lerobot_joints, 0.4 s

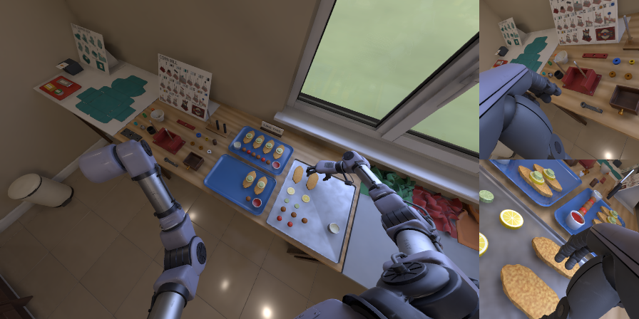R joints -2 50 62 93 -60 -82, 354 -574 68, 0 1 -100, 73 68 0, 75, tips 15 1 124, 25 92 125, 5 92 125, -11 40 66, -27 37 59. L joints 37 -18 97 -18 -96 -2, 608 165 390, 0 0 -100, -100 0 0, 96, tips 15 12 123, 26 -105 124, 5 -106 125, -16 -106 122, -40 -102 103. Torso joints 758. Base. Camera 219 -28 913, 44 -20 -88, -42 -91 0
{"right_j1.pos": -1.7, "right_j2.pos": 50.0, "right_j3.pos": 62.2, "right_j4.pos": 93.5, "right_j5.pos": -60.3, "right_j6.pos": -82.1, "right_grip.pos": 78, "right_thumb_x.pos": 15.2, "right_thumb_y.pos": 1.4, "right_thumb_z.pos": 124.5, "right_index_x.pos": 24.6, "right_index_y.pos": 91.7, "right_index_z.pos": 125.3, "right_middle_x.pos": 5.0, "right_middle_y.pos": 91.6, "right_middle_z.pos": 125.0, "right_ring_x.pos": -11.3, "right_ring_y.pos": 40.1, "right_ring_z.pos": 65.8, "right_little_x.pos": -27.0, "right_little_y.pos": 37.4, "right_little_z.pos": 59.2, "left_j1.pos": 36.8, "left_j2.pos": -18.1, "left_j3.pos": 96.7, "left_j4.pos": -18.3, "left_j5.pos": -96.1, "left_j6.pos": -2.1, "left_grip.pos": 100, "left_thumb_x.pos": 15.0, "left_thumb_y.pos": 12.0, "left_thumb_z.pos": 123.1, "left_index_x.pos": 25.9, "left_index_y.pos": -105.4, "left_index_z.pos": 124.4, "left_middle_x.pos": 5.0, "left_middle_y.pos": -106.2, "left_middle_z.pos": 125.3, "left_ring_x.pos": -16.1, "left_ring_y.pos": -106.3, "left_ring_z.pos": 121.7, "left_little_x.pos": -39.7, "left_little_y.pos": -102.0, "left_little_z.pos": 103.2, "t1.pos": 757.9, "forward.pos": 0.0, "left.pos": 0.0, "turn_left.pos": 0.0}

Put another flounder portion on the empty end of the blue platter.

{"right_j1.pos": -1.9, "right_j2.pos": 50.2, "right_j3.pos": 62.1, "right_j4.pos": 93.5, "right_j5.pos": -60.4, "right_j6.pos": -82.1, "right_grip.pos": 78, "right_thumb_x.pos": 14.5, "right_thumb_y.pos": 1.5, "right_thumb_z.pos": 124.5, "right_index_x.pos": 24.6, "right_index_y.pos": 91.1, "right_index_z.pos": 125.2, "right_middle_x.pos": 5.0, "right_middle_y.pos": 91.5, "right_middle_z.pos": 125.0, "right_ring_x.pos": -11.4, "right_ring_y.pos": 40.2, "right_ring_z.pos": 65.4, "right_little_x.pos": -27.2, "right_little_y.pos": 37.2, "right_little_z.pos": 58.7, "left_j1.pos": 36.6, "left_j2.pos": -18.3, "left_j3.pos": 96.8, "left_j4.pos": -18.3, "left_j5.pos": -96.1, "left_j6.pos": -2.1, "left_grip.pos": 100, "left_thumb_x.pos": 15.0, "left_thumb_y.pos": 12.0, "left_thumb_z.pos": 123.1, "left_index_x.pos": 25.9, "left_index_y.pos": -105.4, "left_index_z.pos": 124.4, "left_middle_x.pos": 5.0, "left_middle_y.pos": -106.2, "left_middle_z.pos": 125.3, "left_ring_x.pos": -16.1, "left_ring_y.pos": -106.3, "left_ring_z.pos": 121.7, "left_little_x.pos": -39.7, "left_little_y.pos": -102.0, "left_little_z.pos": 103.2, "t1.pos": 757.9, "forward.pos": 73.4, "left.pos": 61.2, "turn_left.pos": -1.8}
